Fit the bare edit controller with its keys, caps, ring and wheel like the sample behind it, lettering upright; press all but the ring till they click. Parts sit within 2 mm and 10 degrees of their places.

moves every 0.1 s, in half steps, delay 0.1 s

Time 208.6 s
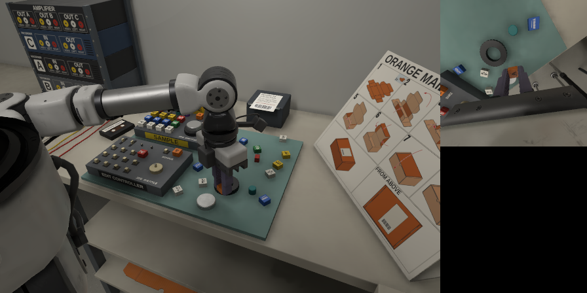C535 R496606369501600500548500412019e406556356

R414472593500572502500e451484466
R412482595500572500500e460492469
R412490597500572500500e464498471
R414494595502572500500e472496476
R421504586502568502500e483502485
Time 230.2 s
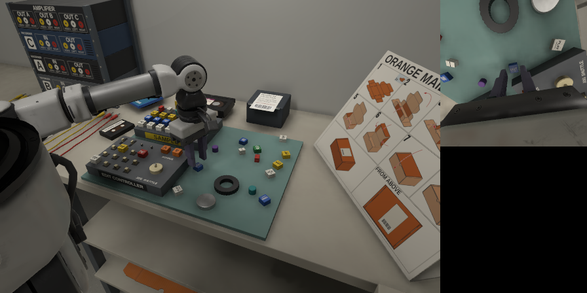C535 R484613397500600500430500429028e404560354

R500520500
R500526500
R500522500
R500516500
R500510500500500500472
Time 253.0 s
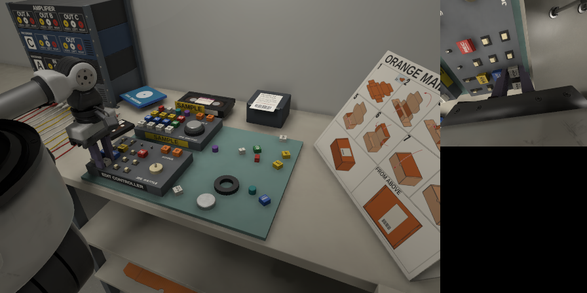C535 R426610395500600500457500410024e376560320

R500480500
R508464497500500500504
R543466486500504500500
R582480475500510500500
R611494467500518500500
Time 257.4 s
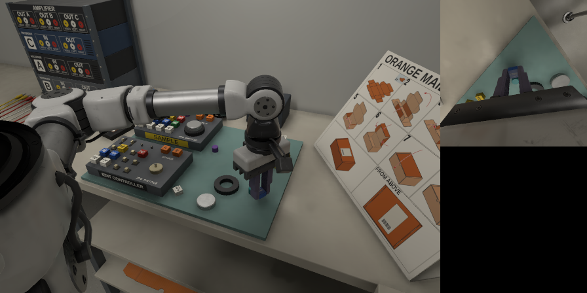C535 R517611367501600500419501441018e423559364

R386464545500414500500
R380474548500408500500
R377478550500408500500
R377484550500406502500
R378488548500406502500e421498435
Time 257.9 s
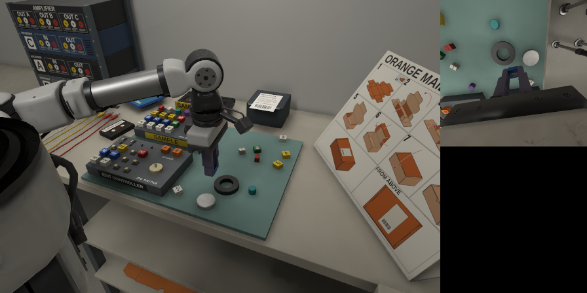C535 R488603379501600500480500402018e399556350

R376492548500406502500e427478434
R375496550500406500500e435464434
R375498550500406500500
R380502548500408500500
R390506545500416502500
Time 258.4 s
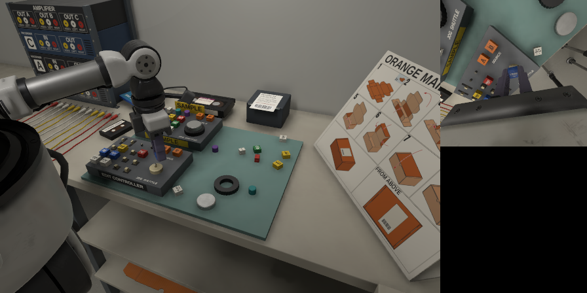C535 R457602391501600500558499419018e384551334

R405508538500428502500
R429510528502448500500
R452510518502466500500
R477510510
R490508505
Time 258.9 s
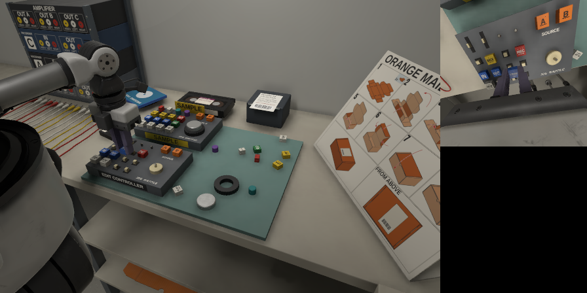C535 R438604399501600500590500456018e380552328

R498504502500500500500
hold
hold
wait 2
R502508500
R502518500
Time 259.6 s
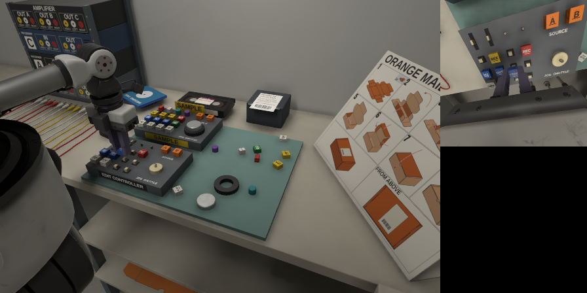C535 R437605399501600500590500457018e380552328

R500522498
R500518498
R500518500
R500522500
R500526500
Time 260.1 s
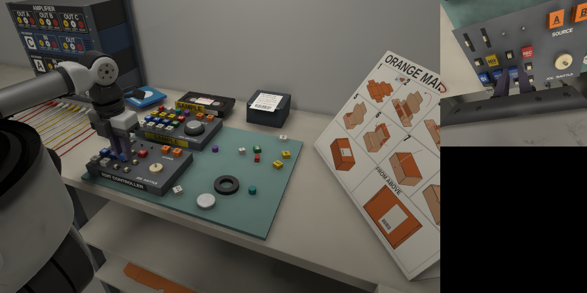C535 R437610399500600500590500457018e380555328

R500530500
R500532500
hold
hold
R500516500
R500504500498500500510
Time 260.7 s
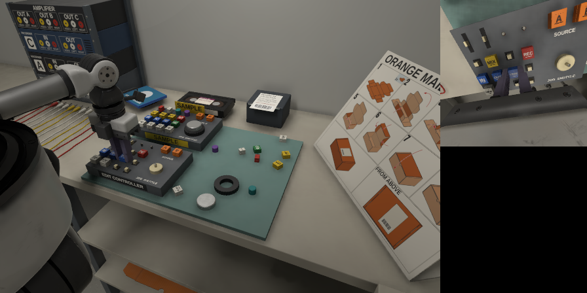C535 R437610399500600501590500457018e380555328

R500500500498500500505
hold
hold
hold
hold
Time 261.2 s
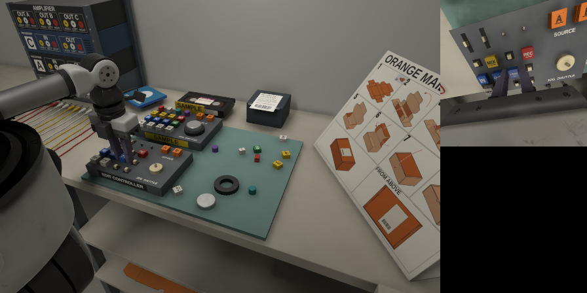C535 R437610399500600500590500457023e380554328

R500496500
R502480500e500496500
R510464503500498500505e503488506
R546466508500494500500e519486532
R585482515500488502500e538490555
R615492520500482500500
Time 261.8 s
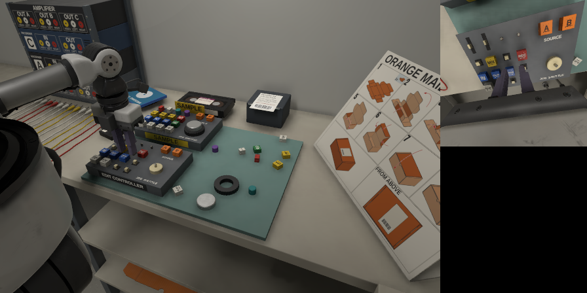C535 R445604400500600500592500460028e383552334

R625494522500478500500
R627502523500476500500
R629502523500476500500
R627504523500476500500
R627506523500476500500
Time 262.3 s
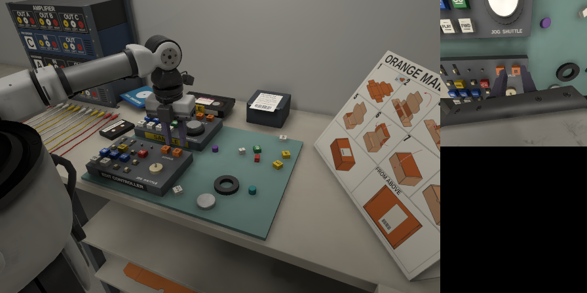C535 R477604406500600500598500480028e403551353

R627508523502474500500
R627510523502474498500
R625512520502476498500
R623516520500476500500
R615522520500478500500
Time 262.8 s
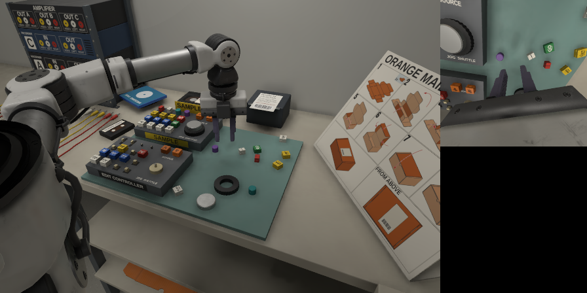C535 R508606411500600500600500501028e429551367

R599526518500482500500e595522522
R569526512502486498500e567520514
R542524507
R518518503502496498500
R506510502500498500500
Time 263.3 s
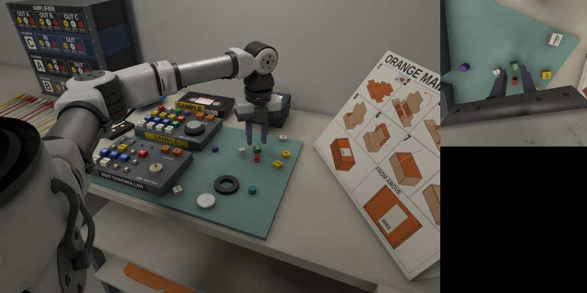C535 R525612414500600500599500512028e445554370

R502504500
hold
hold
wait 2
R500512500
R498522502
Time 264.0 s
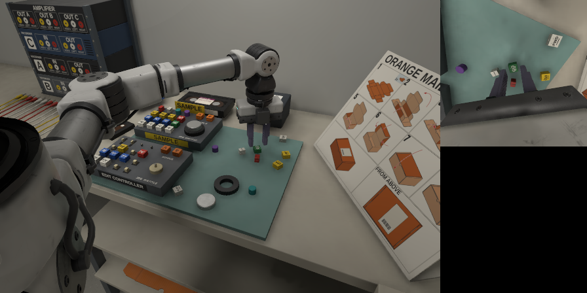C535 R525613414500600500599500512028e445555370

R498526502
R500522500
R500514498
R500508500500500500471
R500504502
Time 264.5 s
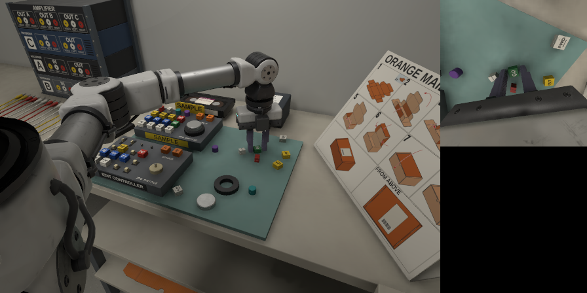C535 R525618414500600500599500512028e445557370

R502502500
hold
hold
hold
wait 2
R492482499
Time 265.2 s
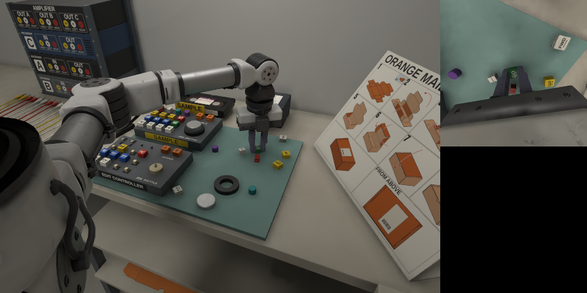C535 R525618414500600500599500512019e445557370

R480462496500504500500
R453448490500522500500
R427448482500544500500
R405454478500568500500
R396462475498584500500
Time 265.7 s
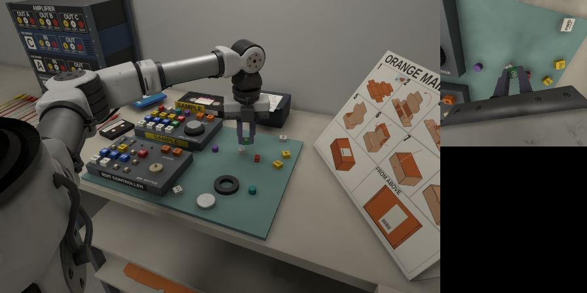C535 R512607411500600501599500485019e431552367

R390472475498592500500
R388480475498592502500
R386486472500594502500e402502452
R386488472500594500500
R386492472498594500500
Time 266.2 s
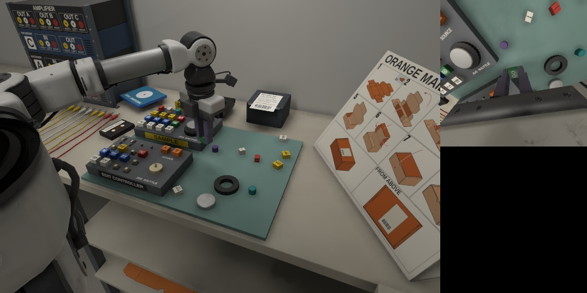C535 R484602404500600501558500419019e406550356

R388494475498594502500
R388500475500594502500
R388502475500592500500
R394506475500584500500
R407508478498574500500
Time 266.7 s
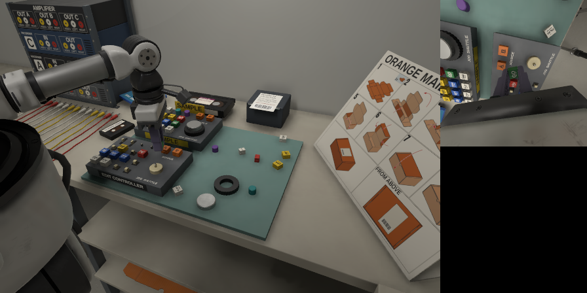C535 R456602398501600501484501401019e387551338

R431512482498554502500
R455512488500534502500
R476510494500516502500
R490506499500506500500
R498504502
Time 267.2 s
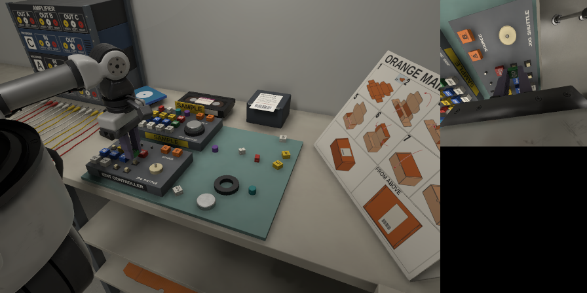C535 R445604395500600500457500410019e381552330

hold
R500500500
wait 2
R500510500
R500518500
R500522500
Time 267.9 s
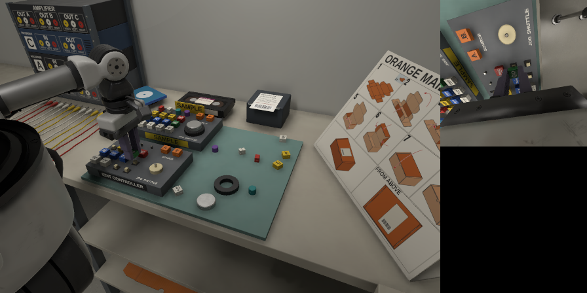C535 R445606395500600500457500410019e381553330

R500520500
R500520500e500520498
R500522500e500520498
R500532500
R500536500
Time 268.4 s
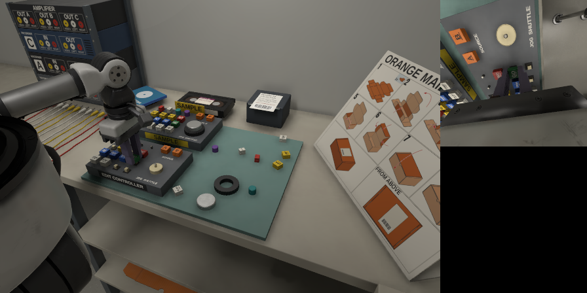C535 R445610395500600500457500410019e381556330

R500530500
hold
hold
R500516500
R500504500498500500510
R500502500498500500505
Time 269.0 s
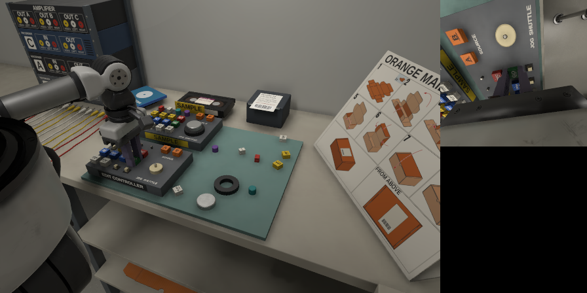C535 R445610395500600500457500410019e381556330

R500500500500500500500
hold
R500496502
R502480504
R510462505
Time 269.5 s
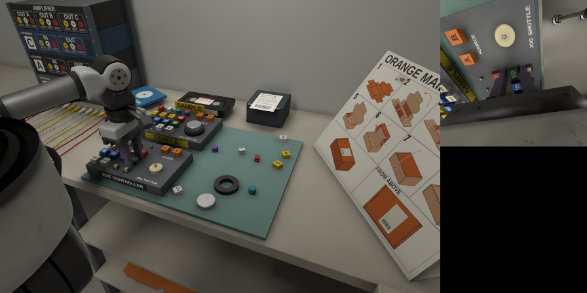C535 R444610395500600499457499410028e381555330

R545460516502498500500
R586474529502498500510
R615490538500496500500
R623496540500494500504
R627498539502494500500
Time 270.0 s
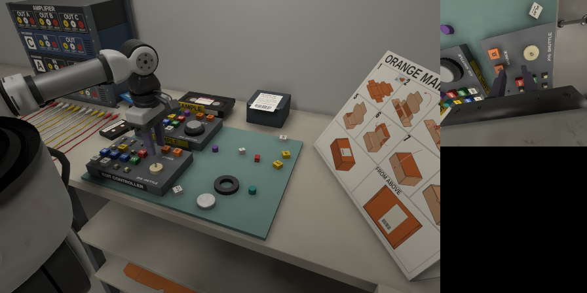C535 R465604402500600500459500409038e394551346

R627500539502494500500
R629502541
R629504541500494498500e609504565
R629506539500494498500e614506558
R627506539500494500500e616506548
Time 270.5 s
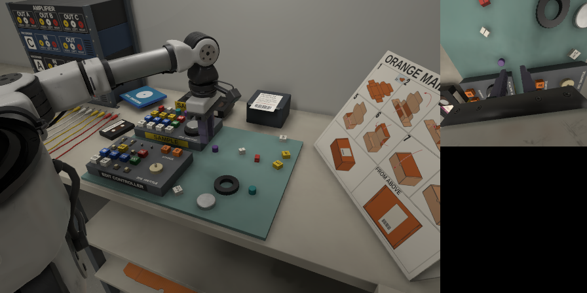C535 R497605411500600500464500407028e420551363

R627506541502496500500
R627510541502494500500
R627514539502494498500
R623516538502494500500
R611520535500496500500
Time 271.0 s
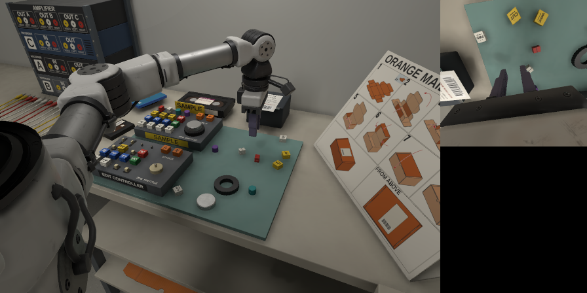C535 R529607421500600500469500405028e453551371

R596522530500496500500
R568524524
R543522516502498498500
R519518510
R508512505
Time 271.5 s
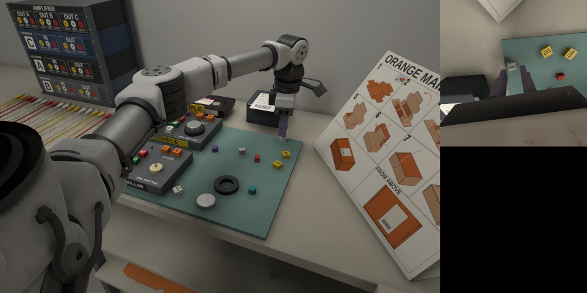C535 R545612426500600500471500404028e474553369

R500506502
hold
hold
hold
hold
R500512500
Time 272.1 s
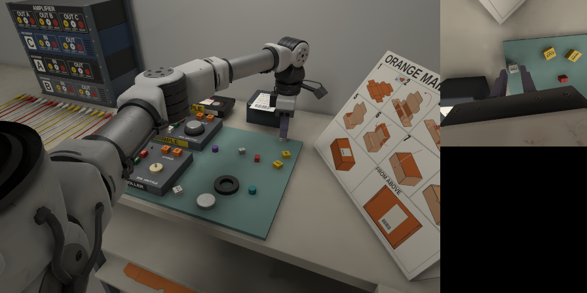C535 R545613426500600500471500404028e474553369

R500522500
R500526500
R500520500
R500514502
R500510502500500500472
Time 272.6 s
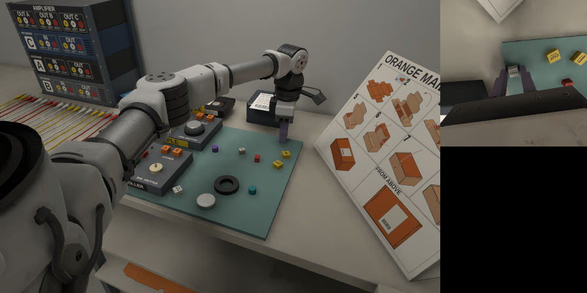C535 R545618426500600500471500404028e474556369

R500504500
R500502498
hold
hold
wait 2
R490482497
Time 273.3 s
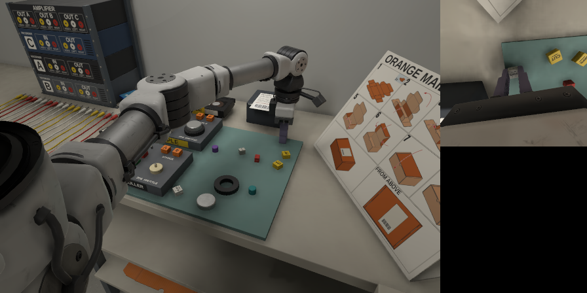C535 R545618426500600500471500404018e474556369

R477464492500502500500
R449450482500514500500
R422450471500530500500
R393456461500548500500
R377464456500560500500
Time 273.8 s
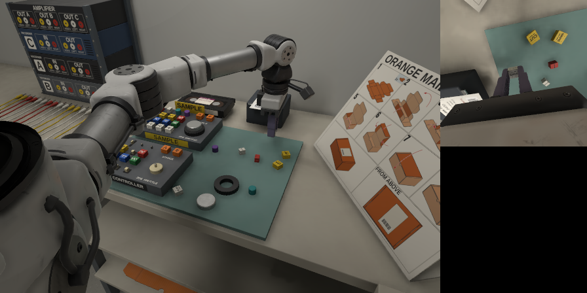C535 R531608421500600501454501411018e454551371

R369472453498564502500
R368478451498566502500e362498473
R368484451498566502500
R366488451498566500500
R366490451498566502500
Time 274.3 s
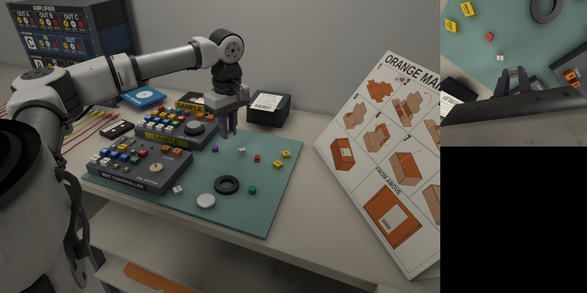C535 R498603409501600501414501449018e419550363

R366492451498566502500
R366494451498566502500
R366498451498566500500
R366502451498566500500
R370504451500566500500e410516402
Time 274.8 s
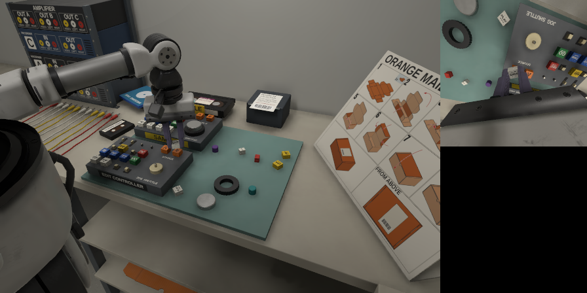C535 R465602397501600501400501504018e391550343

R383508456500560500500
R401510464500552502500
R428510474498536502500
R451510482498524502500
R475510490
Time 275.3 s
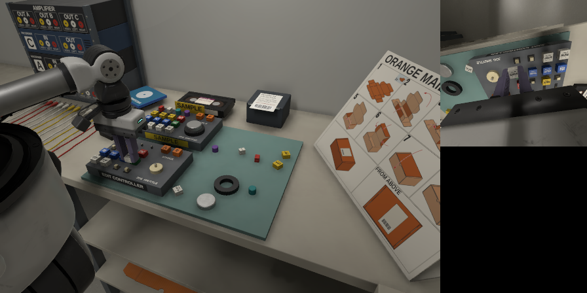C535 R443604388500600500409500541018e378553325

R488508495500504500500
hold
hold
hold
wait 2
R500510502
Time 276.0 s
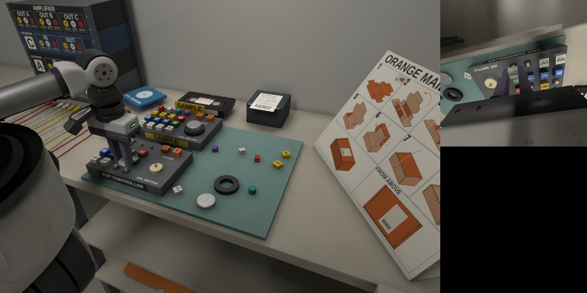C535 R441605388500600500410500543018e377554323

R500518500
R500522500
R500518500
R500518500
R500522500
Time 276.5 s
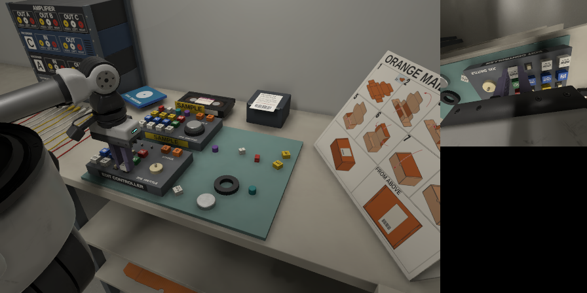C535 R441609388500600500410500543018e377556323

R500526500
R500530500
R500532500
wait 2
R500516500
R500504500498500500510
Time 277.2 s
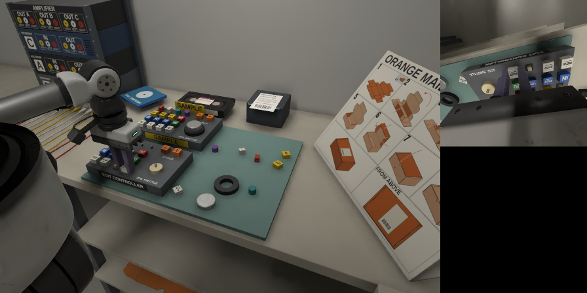C535 R441610388500600501410500543018e377556323

R500500500498500500505
hold
hold
R500496500
R502480500
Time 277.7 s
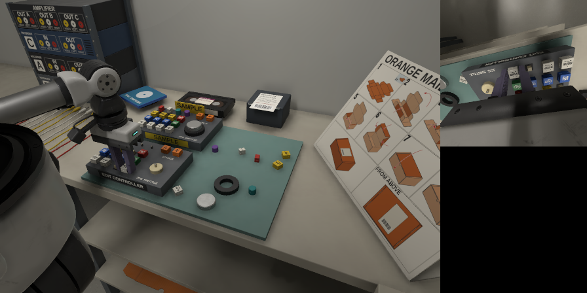C535 R441610388501600500410501543023e377556323

R510464501500502500505
R546466504500506500500
R586480507500510500500
R620492510500516500500e561498587
R633498513500520500500e572502594
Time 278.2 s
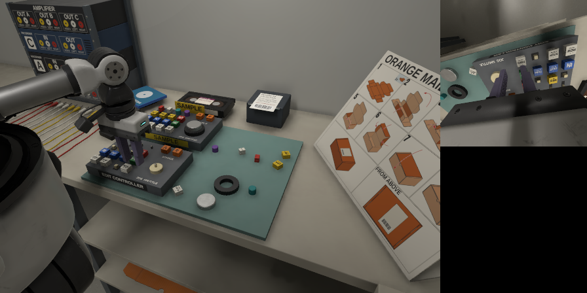C535 R452604389500600500412500547028e384552334

R640500512500522500500e584502595
R642504512500522500500
R642504512502522500500
R642506512502522500500
R640506512500522498500
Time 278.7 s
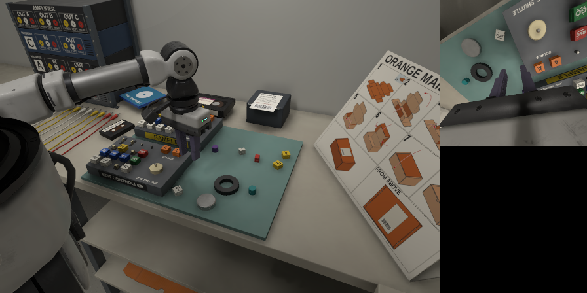C535 R487604392500600500422500563028e408552357

R640510512500522498500
R640514512500522498500
R638516511502522500500
R622520510500520500500
R602524508500518498500
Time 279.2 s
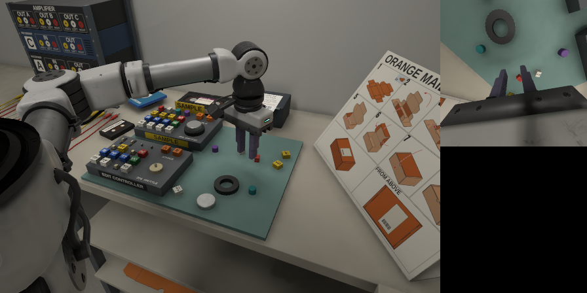C535 R522607394499600500436500577028e438552369

R572526508500512498500
R544524506502508498500
R520518504
R508510501
R502504500500500500500
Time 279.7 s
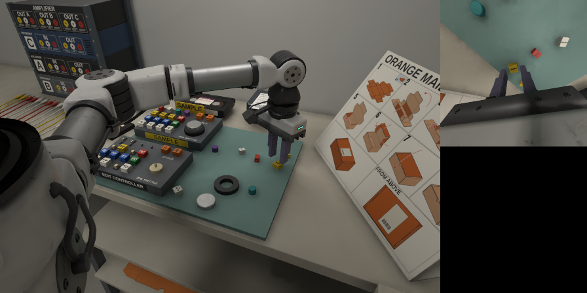C535 R536613396500600500442500582028e448554371

hold
hold
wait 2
R498510500e500512500
R498520500
R500526500
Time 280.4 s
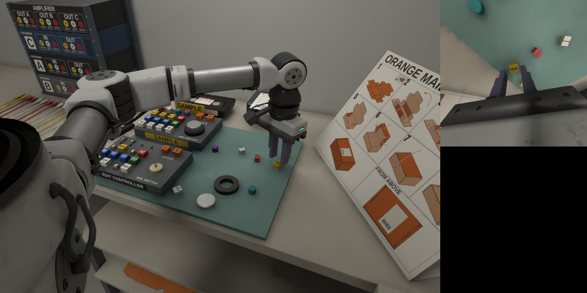C535 R536614395500600500442500582028e448556370

R500522502
R500516500
R500510500500500500471
R500504500
hold
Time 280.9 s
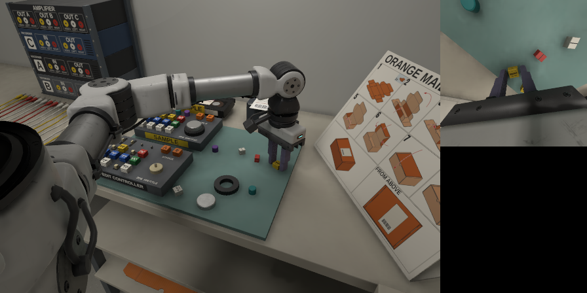C535 R536618396500600500442500582028e448558370

hold
hold
hold
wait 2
R494486501
R488472501500496500500
